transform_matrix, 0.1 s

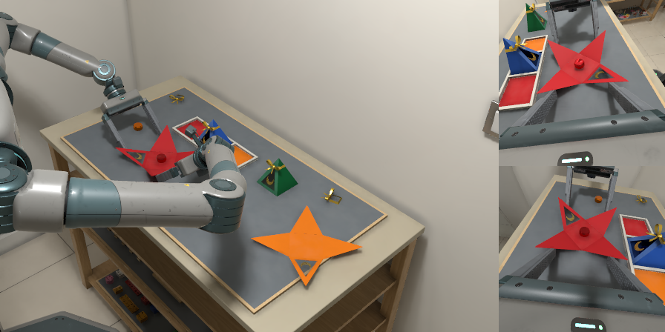R 546 167 31, -22 71 -67, 95 30 0, 128. L 489 350 30, 23 -71 -67, -95 -31 0, 128. Base. Camera 148 -1164 1115, 34 71 -61, 91 -42 2
right matrix: -0.201 0.953 -0.224 0.546 0.637 0.301 0.709 0.167 0.744 0.000 -0.668 0.031; gripper: 0.128
left matrix: 0.202 -0.952 0.231 0.489 -0.638 -0.307 -0.707 0.350 0.743 -0.005 -0.669 0.030; gripper: 0.128
base: 0.000 0.000 0.000

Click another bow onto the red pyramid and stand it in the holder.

right matrix: -0.197 0.954 -0.228 0.545 0.608 0.301 0.734 0.170 0.769 0.006 -0.640 0.034
left matrix: 0.188 -0.954 0.232 0.490 -0.607 -0.299 -0.737 0.346 0.772 -0.003 -0.635 0.034
